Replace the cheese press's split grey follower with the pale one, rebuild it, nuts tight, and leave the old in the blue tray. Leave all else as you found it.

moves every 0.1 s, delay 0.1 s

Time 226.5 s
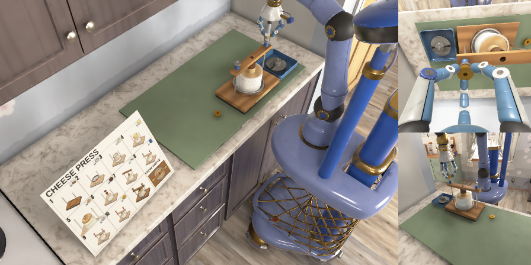C551 R571739572500600500401500487026t500481646i519510645m481510645e612680501

R500501499500562500500
R500501499499561500500
R500501499499561500500
R499501499499561500500
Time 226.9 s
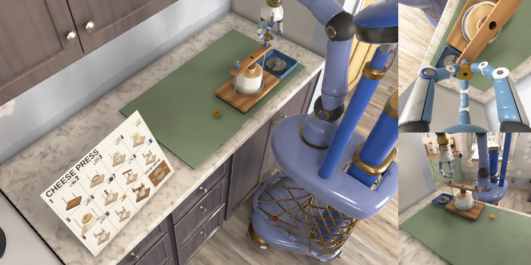C551 R571739571500600500429500570026t500481646i519511645m481510645e613680501

R499501499499560500500
R499501499499560500500
R499501499500561499500
R499501500500561499500
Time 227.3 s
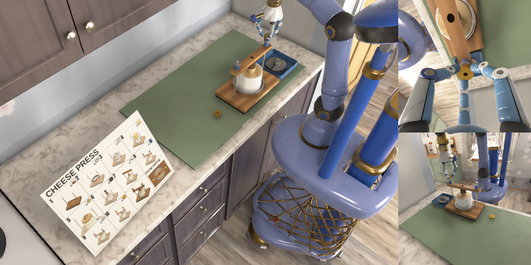C551 R570739571500600500510500599026t500481646i519511645m481510645e612680501

R499501500500560500500
R499501500500560500500
R499501501499561500500
R499501501499561500500
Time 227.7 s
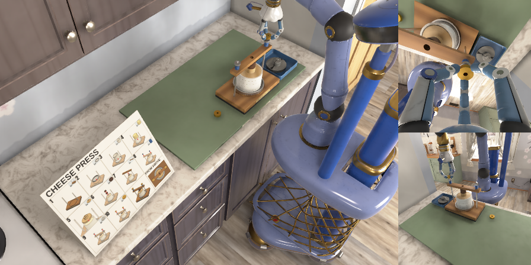C551 R570739571500600500584500554026t500481646i519511645m481510645e612680501

R499501501500561500500t500509496i489493495m511492495
R500501501500561500500t500503499i496498499m504497499
R500501501500552500500t500499500i501500500m499500500e496500498
R501502500500510500500t500499500i501501500m499500500
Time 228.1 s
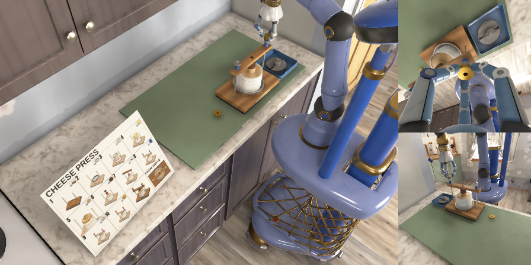C551 R570739572500600500595500469027t500481646i520510646m481511646e611680501

R501502499500466500500t500498500i501501500m498501500
R502500499500444500500t500498500i501501500m498501500
R501499499500439500500t500498500i502501500m498502500
R500500500501439500500i501500500m499501500
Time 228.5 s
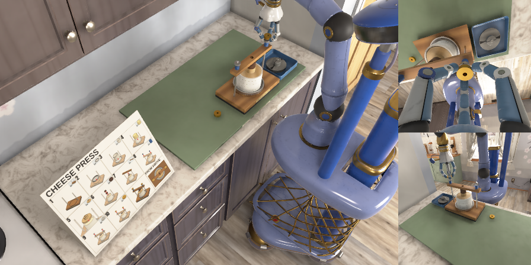C551 R570740571500600500599500516032t500478646i522512646m478512646e611680501

R500500501501440501500t500499499i499500500m501500500
R500500500500439501500t500498500i499500500m501500500
R500500500500439500500t500497500i500501500m499500500
R500500500500440500500i501501501
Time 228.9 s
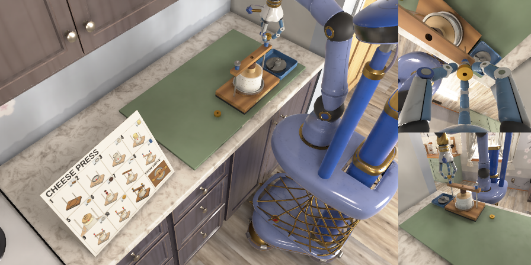C551 R570740571500600500549500587034t500476646i522512646m478512646e612680501

R500500500500440500500m499501501
R500500500500440500500
R500500500501439500500i501500500
R500499500501439500500
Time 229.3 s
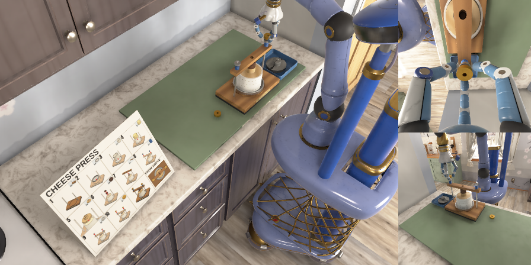C551 R570740571500600500463500593037t500474646i523513647m477513647e612680501

R500499500500439500500
R500500500500440500500
R500500500500440500500
R501500500500440500500
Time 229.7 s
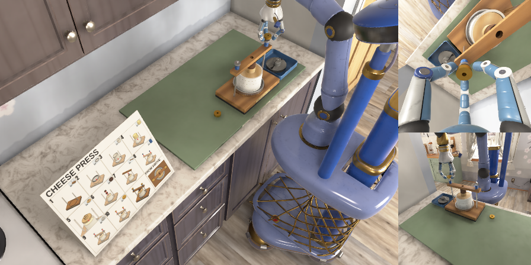C551 R570740571500600500404500528037t500474646i523513647m477513647e612680501

R500500500500440500500
R499500500500440500500
R500500500500440500500
R500500500500439500500
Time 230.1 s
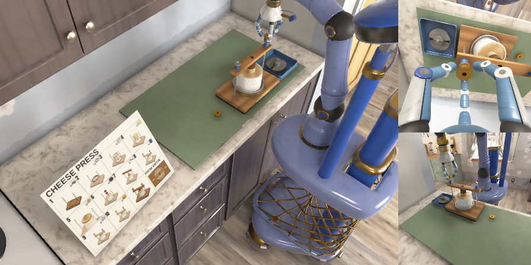C551 R570740571500600500418500443037t500474646i523513647m477513647e612680501

R500500500501440501500t500502501i497499500m503498500
R500499500501440501500t500504501i495498500m505497500
R500499500500444500500t500504500
R500500500500464500500t500506500i496497500m505497500
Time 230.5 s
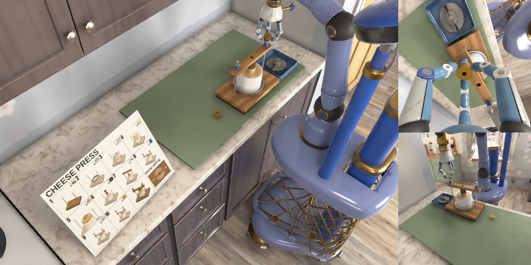C551 R570740571500600500492500400031t500476647i520512647m480512647e613680501

Rt500506500i496497500m503498500
Rt500503499i496497498m505498498
R500500500500500500500t500508496i490494495m511495494
Rt500513493i484490491m517491490
Rt500510495i488492493m513493493
R500500500500504500500i488492494m513494494
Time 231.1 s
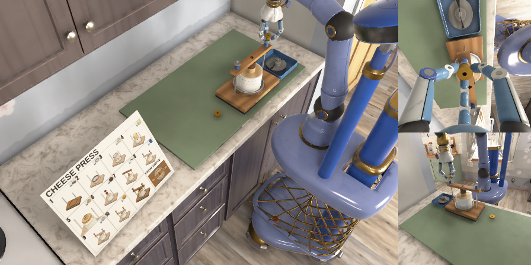C551 R570740572500600500514500401026t500479647i518511646m482510646e613680502

R500500500500525500500
R500499501500547500500
R500499501500558500500t500510496i487493494m513492494
R500500500500561500500t500512495i484492492m514491492
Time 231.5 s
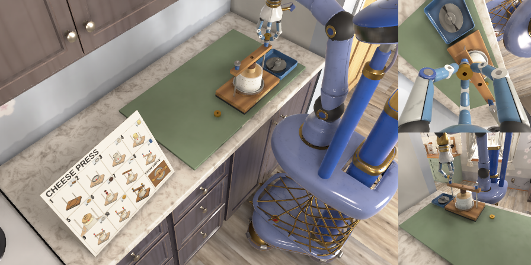C551 R570740572500600500468500405026t500479646i519510646m483511646e613680501

R500500500499561500500t500513494i482491491m516490491
R501500500499561500500t500514494
R501499500499560500500
R501499500500561499500i482491490m516490491
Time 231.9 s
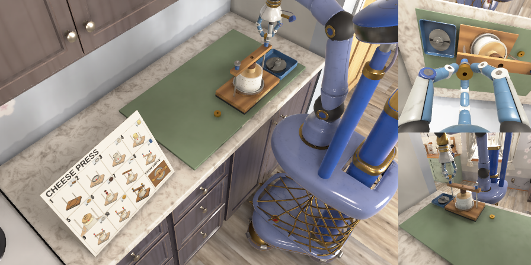C551 R570740572500600500406500466026t500479646i519511646m483510646e612680501

R501500500500561499500
R501499500500560500500
R501499500499560500500
R500500499499561500500
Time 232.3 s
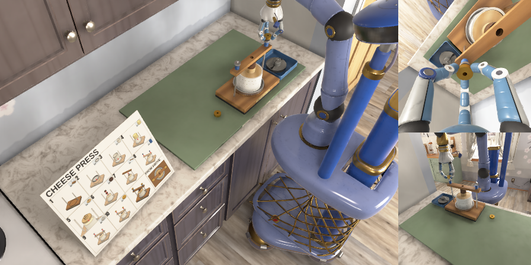C551 R570740572500600500415500552025t500479646i518511646m483510646e612680501

R500499499500561500500
R501499499500560500500
R500500499500560500500
R500499499500560500500
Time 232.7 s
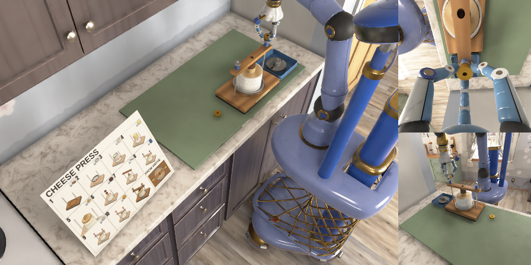C551 R571740572500600500488500599025t500479646i518511646m483510646e612680501

R500499499500561500500
R500500499499561500500
R500500499499561500500
R499499499500560500500
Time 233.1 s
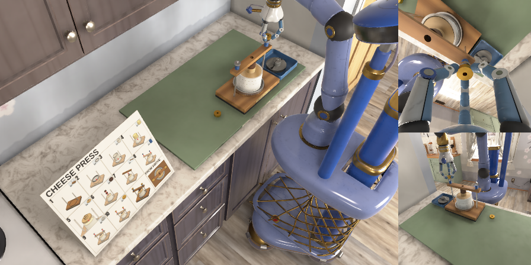C551 R571740571500600499570500571025t500479646i518511646m483510646e612680501

R499499499500560500500
R499500499500561500500t500510496i486493494m512492494e496500497
R499500500500561499500t500503499i495497498m504497498
R499499500500552499500t500499500i500501500m499500500
